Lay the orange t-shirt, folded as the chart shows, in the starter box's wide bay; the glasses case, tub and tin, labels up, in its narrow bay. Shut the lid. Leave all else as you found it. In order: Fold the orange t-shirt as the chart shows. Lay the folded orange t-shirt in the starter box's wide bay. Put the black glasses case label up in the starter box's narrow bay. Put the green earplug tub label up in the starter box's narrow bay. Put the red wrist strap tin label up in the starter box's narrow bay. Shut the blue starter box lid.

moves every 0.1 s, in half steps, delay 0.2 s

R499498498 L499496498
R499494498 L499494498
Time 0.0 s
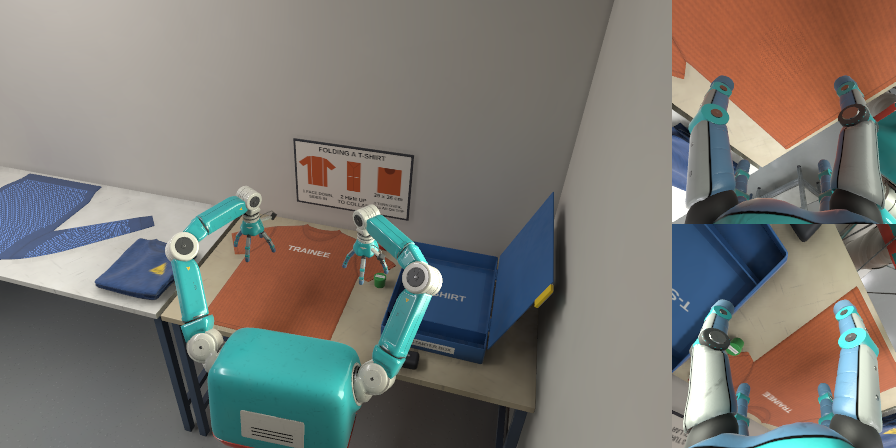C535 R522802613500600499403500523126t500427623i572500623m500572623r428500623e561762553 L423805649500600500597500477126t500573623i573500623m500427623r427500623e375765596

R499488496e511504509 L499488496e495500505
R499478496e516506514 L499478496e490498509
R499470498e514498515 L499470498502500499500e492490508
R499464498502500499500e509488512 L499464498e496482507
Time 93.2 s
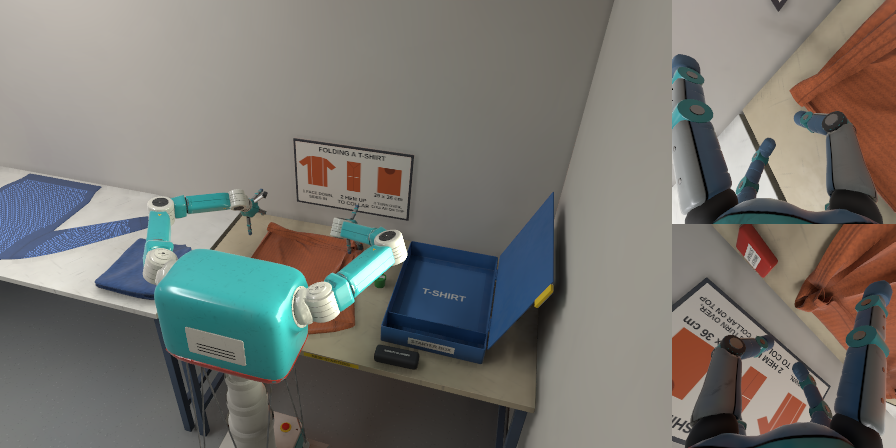C535 R515824700525561575405500531033t500476623i594500611m500523623r406500611e542770603 L412825735521573565595500468034t500524623i596500609m500477623r404500609e337778667

R496494463477500507500 L488494456481500506500
R496496461475500508500i502500498 L488494456479500507500
R495496459475502508500 L486494456479500507500
R497496459475502508500 L487494454481500506500
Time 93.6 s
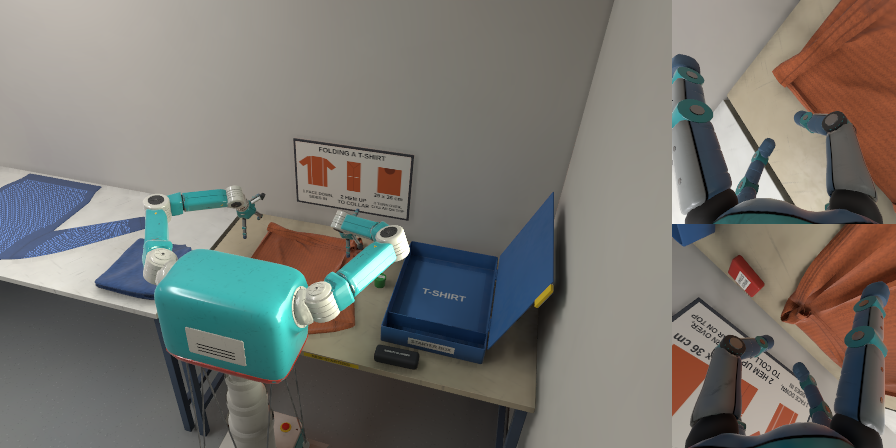C535 R514824691520577561405500531034t500476623i593500612m500524623r405500610e544764600 L408825724517584552595500468035t500524623i596500609m500476623r404500609e334774666

R496496457475500508500i502500498 L487494454481498506500
R495496458477500507500i504500496 L489494453482500508500
R494496456477500507500 L488496451482500508500
R493496454475500508500 L488496451481500506500
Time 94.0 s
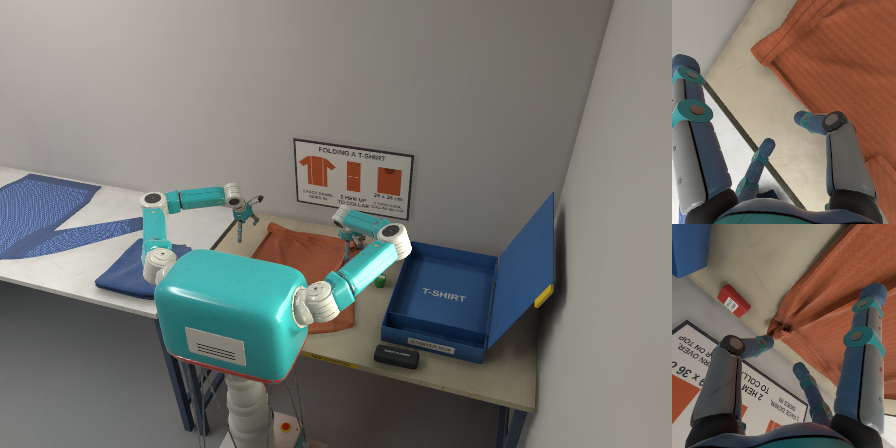C535 R513824682515588546405500531035t500476623i591500613m500524623r405500610e545761598 L406824714513591538595500469035t500524623i596500609m500476623r404500609e332772666

R493498454475500508500 L488496451481500506500
R493498454477500507500 L490496449481500506500
R493498452477500507500e504492492 L490496451481500506500
R493496454477500507500e504492492 L491496453481500506500
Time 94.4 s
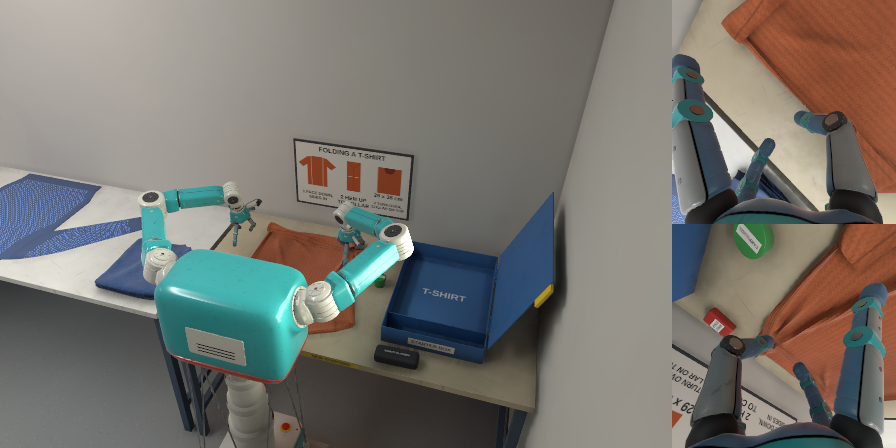C535 R511824671509595529405500531035t500476623i592500612m500524623r405500610e546760596 L403824703508596525595500468035t500524623i596500609m500476623r404500609e331770665

R493496460481500506500e503494495 L491496459485498505500
R494498468485500505500 L493496466489500504500
R494498477489500504500 L496496476490500503500
R498498486 L498498486
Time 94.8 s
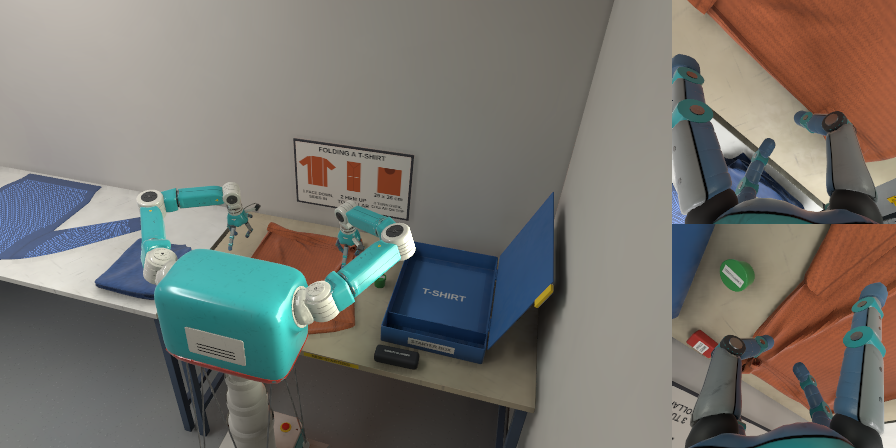C535 R510824663505599515405500531035t500476623i592500612m500524623r405500610e547759594 L402824694504599514595500469035t500524623i596500609m500476623r404500609e330770665

R500498494498500501500 L498498492498500501500
hold
hold
hold
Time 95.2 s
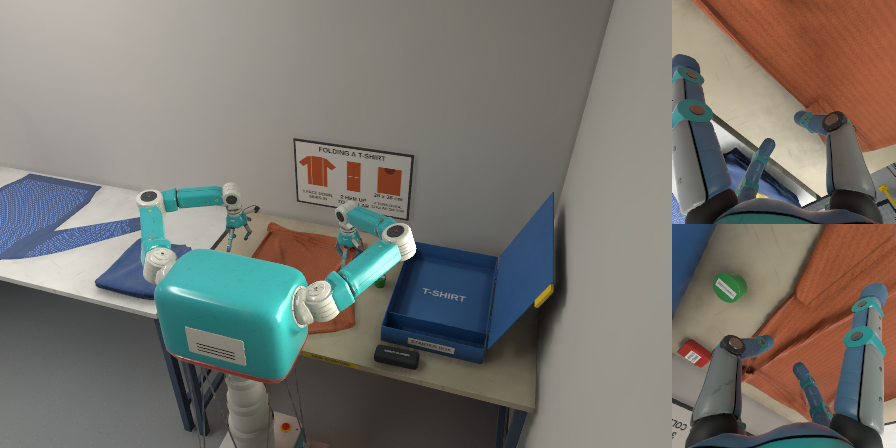C535 R509824659503599510405500531035t500476623i592500612m500524623r405500610e547759594 L401824690503600509595500469035t500524623i596500609m500476623r404500609e330769665

B498500500
B488500500
B473500500
B460500500
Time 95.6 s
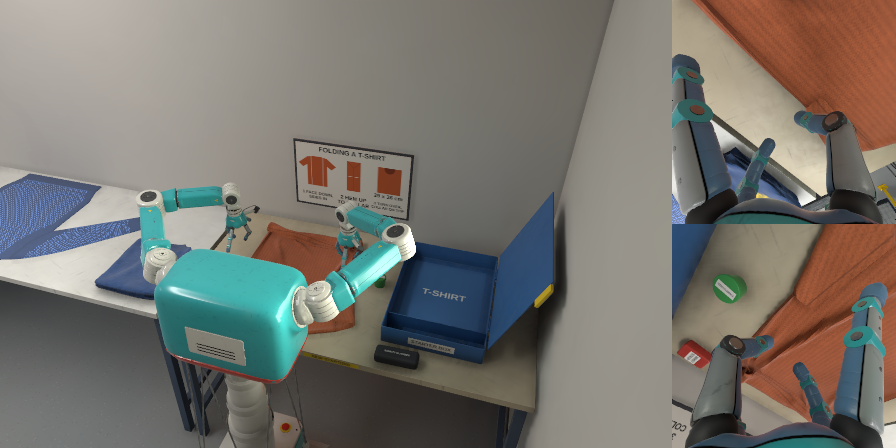C535 R509825658503600509405500531035t500476623i592500612m500524623r405500610e547759592 L400824689503600509595500469035t500524623i596500609m500476623r404500609e329769662

B450500500
B447500500
B449500500
B455500500
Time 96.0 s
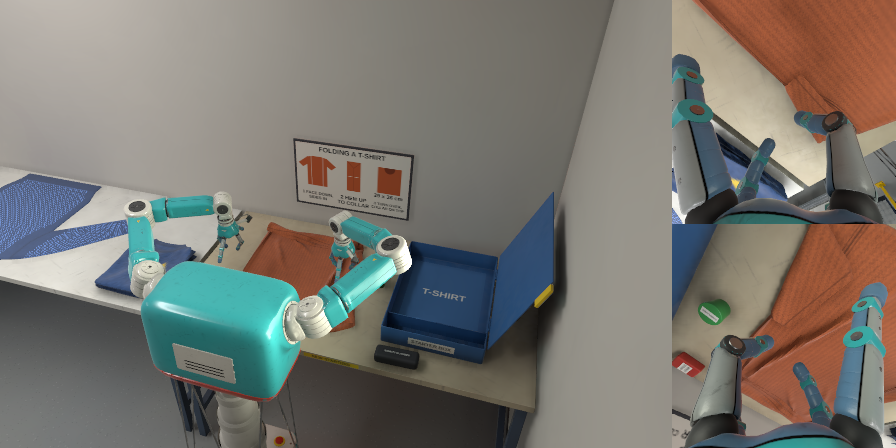C535 R502824638503599510405500531035t500476623i592500612m500524623r405500610e540759572 L394823668503600509595500469035t500524623i596500609m500476623r404500609e323769643

B467500500
B483500500
hold
hold
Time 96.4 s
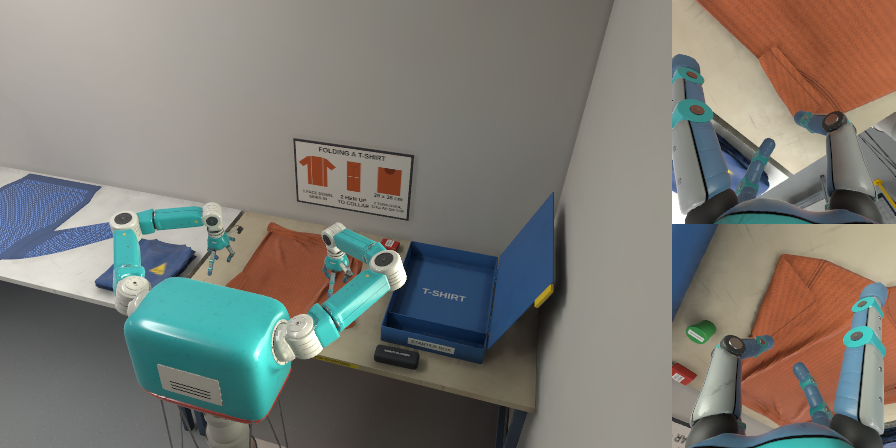C535 R498823624503599510405500531035t500476623i592500612m500524623r405500610e536759559 L389823655503599510595500469035t500524623i596500609m500476623r404500609e319769630

hold
hold
hold
hold
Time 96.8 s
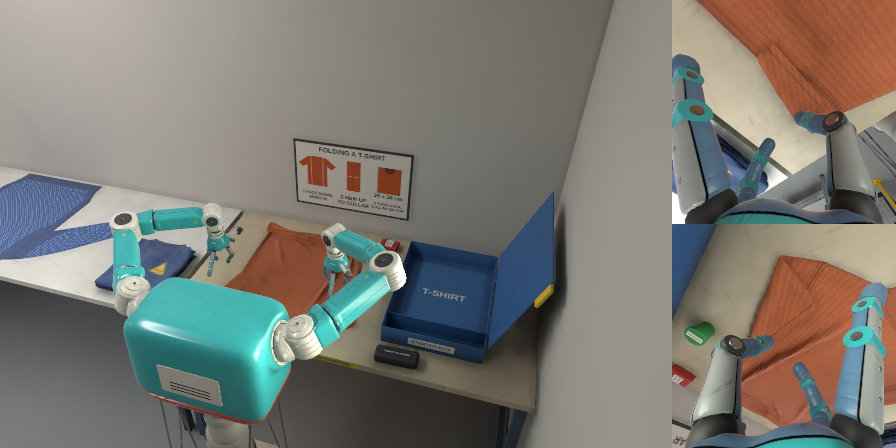C535 R498824624503599510405500531035t500476623i592500612m500524623r405500610e536759559 L389824655503600509595500469035t500524623i596500609m500476623r404500609e318769629

hold
hold
R499502498t500505500m500494500r499500499 L501502497t500494500m500506500
R498510501t500507500m500493500 L501510497m500505500
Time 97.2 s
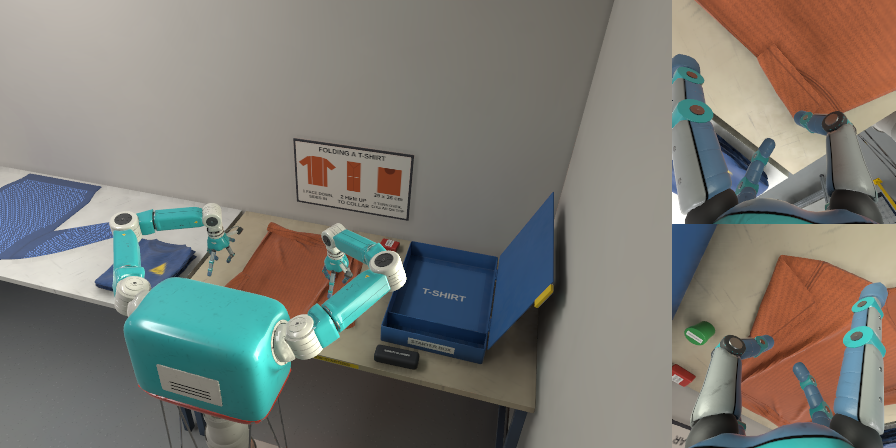C535 R498824624503599510405500531035t500476623i592500612m500524623r405500610e536759559 L389824655503600509595500469035t500524623i596500609m500476623r404500609e318769630

R496522501498500501500t500508497i503500497m500488495 L503522497498500501500t500491497i499500501m500513495r502500502
R496530501496500501500t500502500i504500496m500497500r498500498 L506530494496500501500t500497500i501500500m500503500r499500500
R495536504496500501500t500503501m500497501 L508536493496500501500t500496500m500504500
R495540504496500501500t500501502 L509540495496500501500m500501502
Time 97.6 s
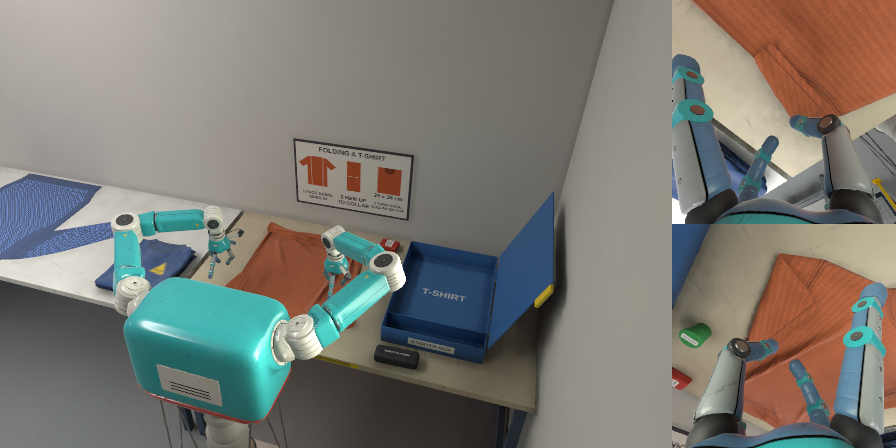C535 R497829625503600509405500531018t500484621i592500612m500515621r406500611e535761561 L390829655502600508595500469017t500516622i596500609m500485621r404500609e320772630

R494542502496500501500t500504501m500497501 L508542493496500501500t500494497m500508496r501500500
R495542504496500501500t500510495i503500497m500485492r499500499 L508544493496500501500t500484490i498500502m500524485r502500502
R495542504496500501500t500502499i504500496m500498499r498500498 L508542493t500497499i501500499m500506498r499500499
R494542502496500501500t500499501i503500497m500502501r497500497 L508542493496500501500t500493497i499500501m500511494r500500499
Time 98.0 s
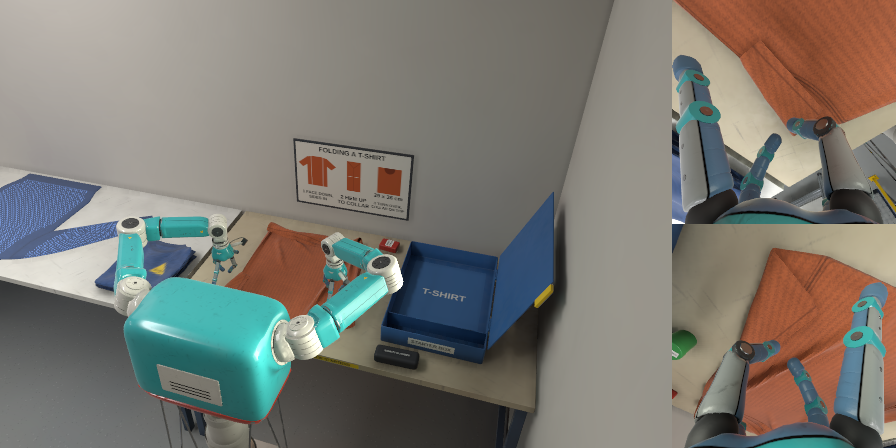C535 R496839626502600505405500531010t500488623i592500612m500512622r406500611e534767564 L392839653501600505595500468002t500509619i595500610m500493619r407500611e322777632

R495540504496502501500e490518514 L508542493496500501500t500492496i495500504m500511493r504500503
R495540504496502501500t500498501r498500498 L509542495496500501500t500506504i502500498m500490506r497500497
R495536504496500501500 L507538496m500489506
R496534501 L506532494498500501500r492500493
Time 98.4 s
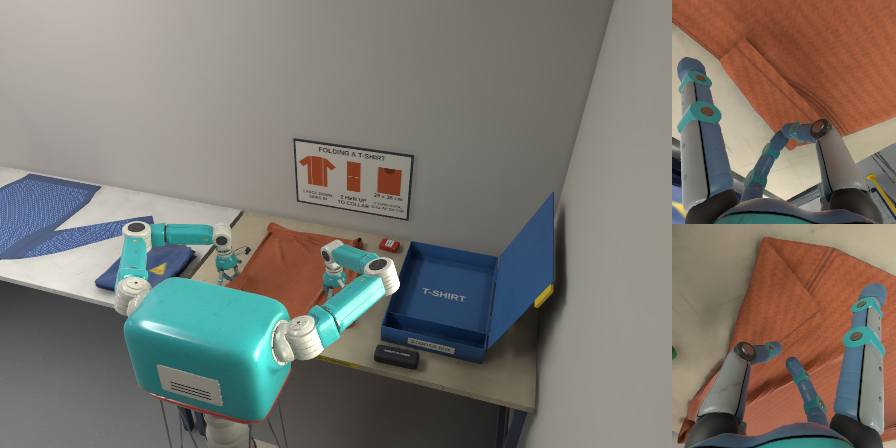C535 R495848627501600502405500532013t500487623i592500613m500513623r407500611e532772567 L394849652500600502595500469000t500507620i592500612m500497618r411500614e325783632

R496524501498500501500r498500498 L504522494498500501500
R498514501 L503512497r497500497
Rr498500498 L501504497r497500497
Rr498500498 Lr497500497
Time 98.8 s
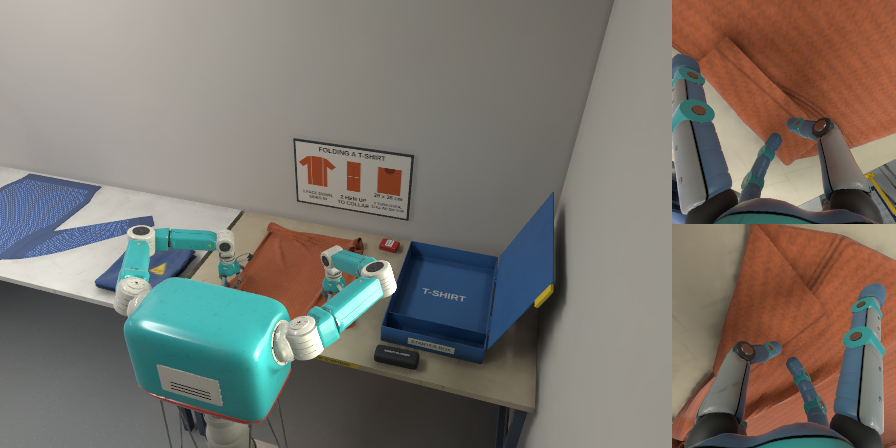C535 R494855628500600500405500532013t500487623i591500613m500513623r408500612e530776569 L395854652500600500595500469013t500513623i596500609m500487623r406500610e327786633

Rr498500498 L499498498r497500497
Rr498500498
Lr497500497
Rr496500497
L499496496
hold
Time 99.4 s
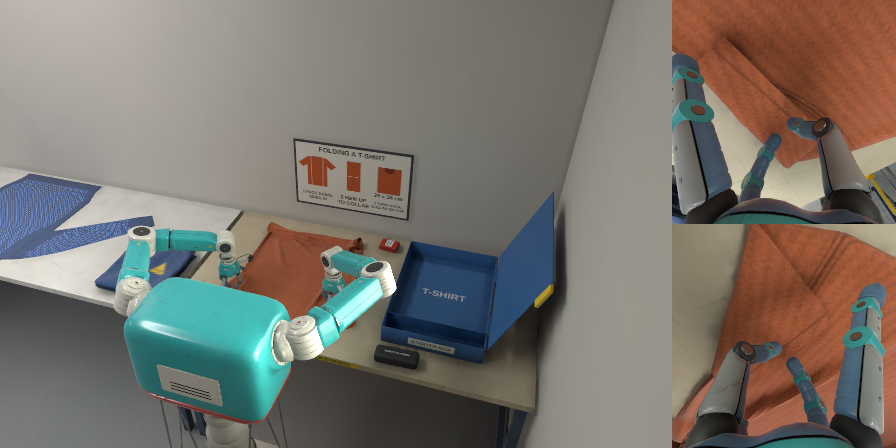C535 R494855628500600500405500532013t500487623i591500613m500513623r410500614e530776569 L395855652500600500595500469014t500513623i596500609m500487623r407500611e327786633

Rr497500497
Rr497500497
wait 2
R499504498 L499504498
R499510498 L499510498
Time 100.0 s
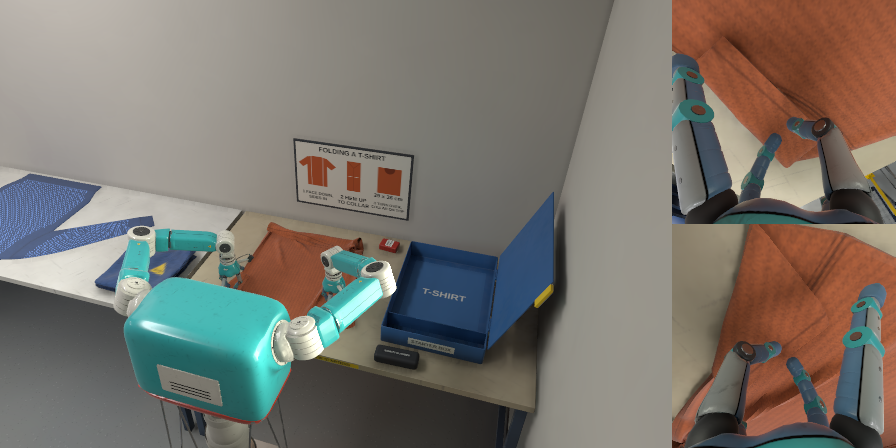C535 R494855628500600500405500532013t500487623i591500613m500513623r407500611e530776569 L395855651500600500595500469014t500513623i596500609m500487623r407500611e327786632

R499512498 L501514497
R499512498 L501514497
R499512498 L499514498
R500510500 L498512501
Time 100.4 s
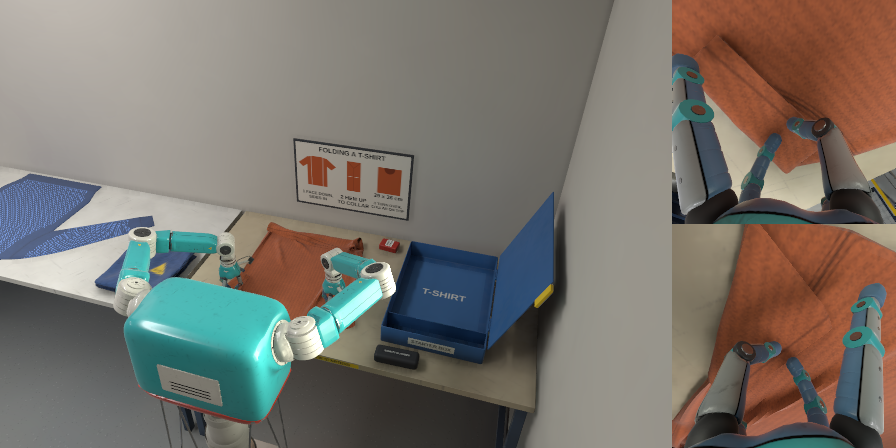C535 R494857628500600500405500532013t500487623i591500613m500513623r407500611e530777569 L396858651500600500595500469014t500513623i596500609m500487623r407500611e327788632

R500506500
L499500498
hold
hold
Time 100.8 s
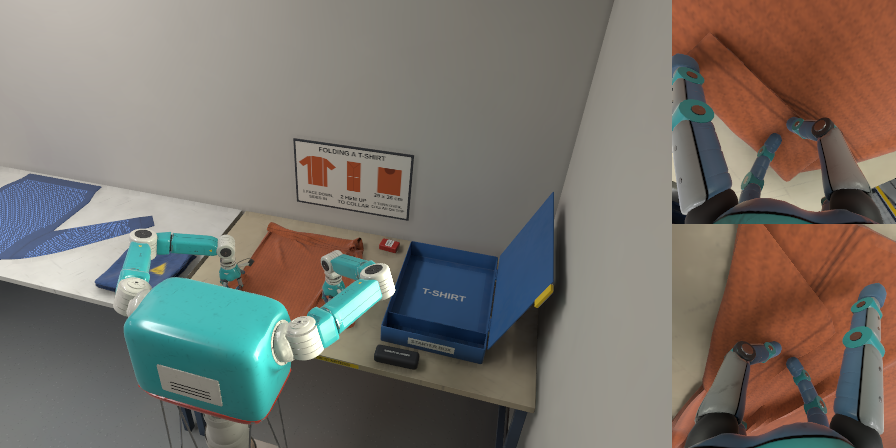C535 R494860628500600500405500532013t500487623i591500613m500513623r407500611e530779570 L395860651500600500595500469013t500513623i596500609m500487623r407500611e328789632

hold
hold
R499500496
hold
hold
Rt500500501 Lm500499501
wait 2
Rm500501501 L499500498t500500499
R499502498
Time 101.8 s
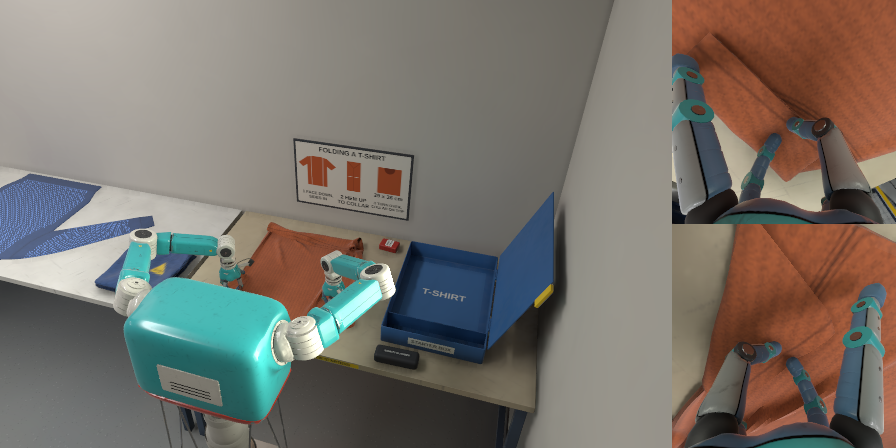C535 R494860628500600500405500532013t500487623i591500613m500513623r407500611e530779570 L395860651500600500595500469013t500513622i596500609m500487623r407500611e328789632

hold
Rt500499500 L499500498
Rm500502501
Lt500500501m500499500
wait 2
R501504497
hold
Rt500499500
hold
Rm500503501
hold
R498504494 L497500497t500501501
R495504491 L496500495
R493502485 L493500492500502500500m500499501
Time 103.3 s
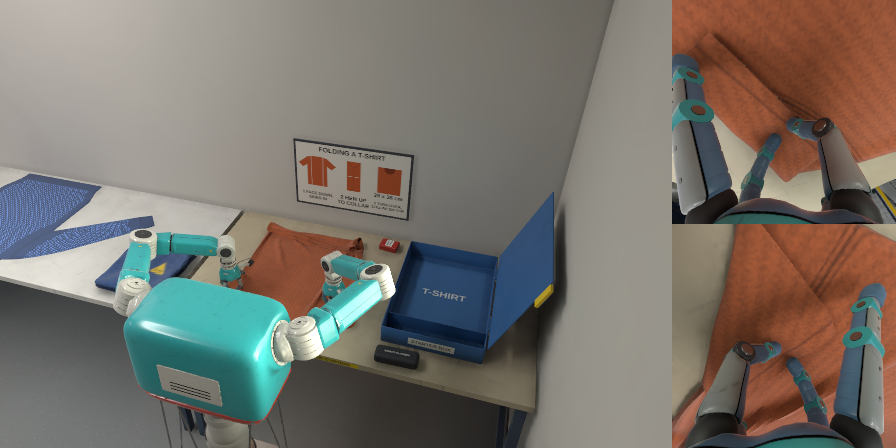C535 R494860628500600500405500532013t500487623i591500613m500513623r407500611e530779570 L395860651500600500595500469013t500513623i596500609m500487623r407500611e328789632

R489502480500502500500 L489500487t500501500
R486504477 L489500485498502501500
R486504475498502501500 L489500485
R486502477498502501500 L488500483500502500500
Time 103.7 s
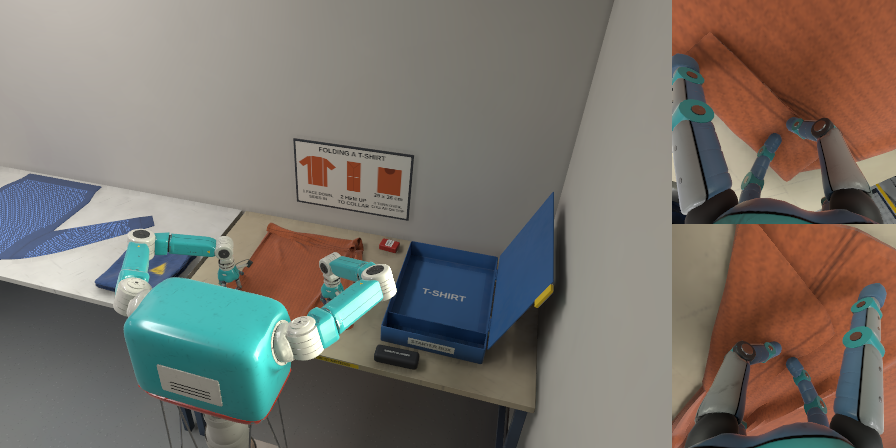C535 R492860624500600501405500533013t500487623i591500613m500513623r407500611e531779568 L394860649500600500595500468013t500513623i596500609m500487623r407500611e326789632

R486502477t500499501m500504502 L486500483
R486504475500502500500e503496497 L487500485500502500500
R486504475e500492500 L489500485
R486504477e500496500 L489500485500502500500
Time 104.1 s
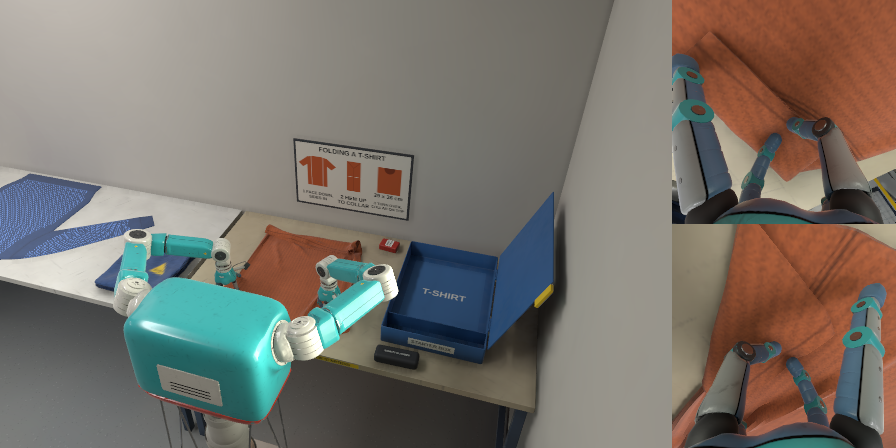C535 R490860620500600501406500534013t500487623i591500613m500513623r407500611e532778567 L391860646500600500594500466013t500513623i596500609m500487623r407500611e323789631

R489504478498502501500e503504497 L489500487
R490504482e503506497 L492500490500502500500
R494504487e500502500 L495500491
Rm500504503
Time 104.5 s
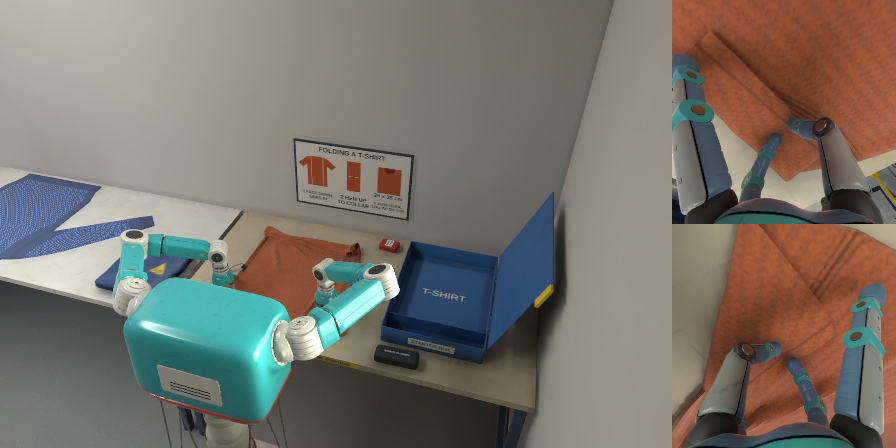C535 R487860616500600500406500535012t500487623i591500613m500513623r407500611e533777567 L389860644501600500594500465013t500513623i596500609m500487623r407500611e320788631

R498504494
Rt500498501
Rm500505502 L497500499m500498500
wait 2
R498504492 L497500497m500498501
R494504489500502500500 L496500493
